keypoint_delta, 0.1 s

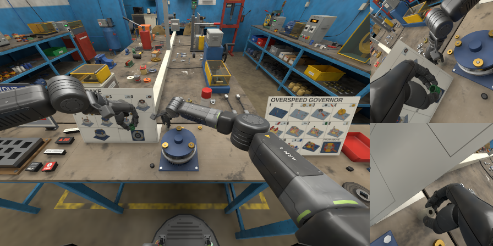R -106 532 516, 0 100 0, -50 0 86, 16, tips 15 30 124, 24 61 125, 6 62 125, -10 41 63, -21 39 56. L -219 362 345, 0 100 0, -50 0 -86, 12, tips 15 -34 124, 24 -60 126, 6 -60 125, -10 -43 56, -22 -42 51. Base. Head 0 45. Camera 578, 0 71 70, 100 0 0

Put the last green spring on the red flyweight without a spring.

R502485499492499512507499486t501511497i499495498m500494498r500500497l500500498 L500500500505500509494500490t503487496i499509497m500505498r500500500l501501500 B500500500
